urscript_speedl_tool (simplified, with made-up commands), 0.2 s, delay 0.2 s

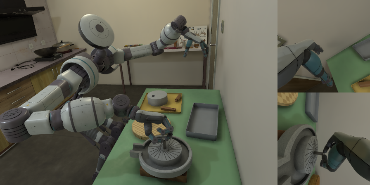R 58 538 640, 34 56 -75, 93 -12 34, 0, tips 24 42 133, 27 70 136, 9 54 92. L 368 371 1340, 0 100 0, -96 0 29, 119, tips 22 14 152, 30 -130 154, 6 -130 154. Camera 678, -4 42 91, 99 10 0

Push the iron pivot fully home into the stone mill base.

right: speedl(in_tool([-0.006, 0.002, -0.007, 0.08, 0.74, 0.02]), a=5)
right: rq_move(255)
right: set_thumb([0.002, 0.011, 0.000])
right: set_index([-0.002, 0.008, -0.003])
right: set_middle([0.000, 0.000, 0.000])
left: speedl(in_tool([0.000, 0.000, 0.000, 0.00, 0.00, 0.00]), a=5)
left: rq_move(0)
left: set_thumb([0.000, 0.000, 0.000])
left: set_index([0.000, 0.000, 0.000])
left: set_middle([0.000, 0.000, 0.000])
